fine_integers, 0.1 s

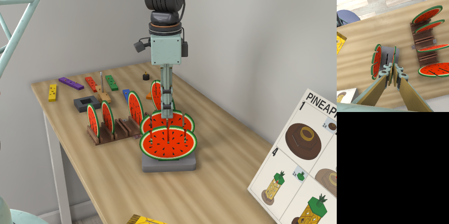R 570 -578 151, 0 0 -100, 92 -40 0, 4. Base. Camera -503 -76 737, 81 -38 -45, -44 -90 -2
56992,-57772,15097,-26288,-17173,-79,390,0,0,0

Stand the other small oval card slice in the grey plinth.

56988,-57768,14597,-26293,-17175,-79,0,-10,1,-1
